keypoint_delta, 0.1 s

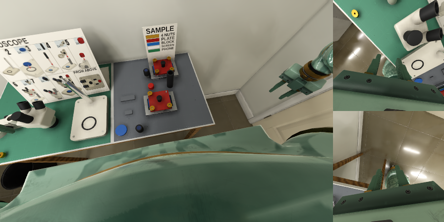R 497 436 280, 0 100 1, 65 1 -76, 37. L -579 401 82, 1 100 0, 67 -1 74, 42. Base. Camera 574, 0 92 40, 100 0 0

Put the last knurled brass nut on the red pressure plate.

R500500500 L451520484499500501502500498 B500500500
